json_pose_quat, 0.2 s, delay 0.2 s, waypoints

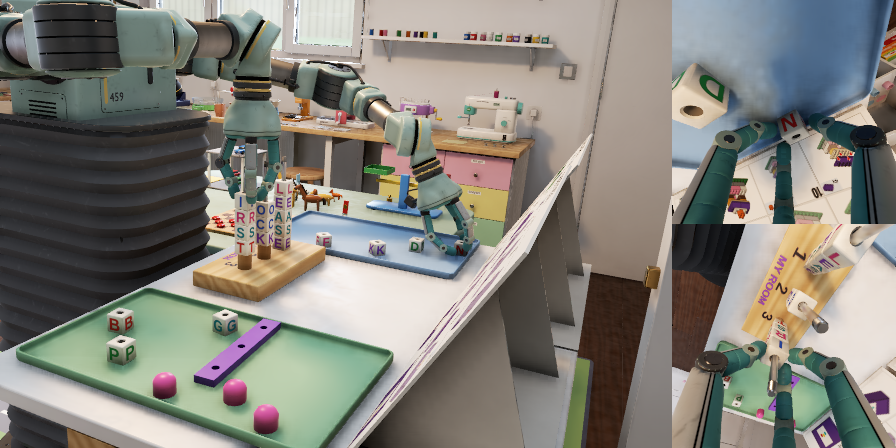R 449 -122 163, 3 -2 -100, 100 0 3, 22, tips 0 -30 148, 10 7 148, -11 7 148. L 726 223 28, 50 -1 -87, 2 100 0, 34, tips 0 40 147, 15 -9 147, -15 -9 147. Base. Camera 960 -946 395, -38 88 -28, 91 41 5
{"right": {"position": [0.449, -0.122, 0.163], "rotation": [0.016, 0.709, 0.705, 0.002], "gripper": 0.022, "thumb": [0.000, -0.030, 0.148], "index": [0.010, 0.007, 0.148], "middle": [-0.011, 0.007, 0.148]}, "left": {"position": [0.726, 0.223, 0.028], "rotation": [0.257, 0.008, 0.966, -0.001], "gripper": 0.034, "thumb": [0.000, 0.040, 0.147], "index": [0.015, -0.009, 0.147], "middle": [-0.015, -0.009, 0.147]}, "base": [0.000, 0.000, 0.000]}

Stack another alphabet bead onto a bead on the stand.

{"right": {"gripper": 0.007, "thumb": [0.000, -0.021, 0.145], "index": [0.007, 0.000, 0.145], "middle": [-0.010, 0.002, 0.147]}, "left": {"gripper": 0.023, "thumb": [0.000, 0.031, 0.147], "index": [0.011, -0.007, 0.147], "middle": [-0.011, -0.007, 0.147]}}
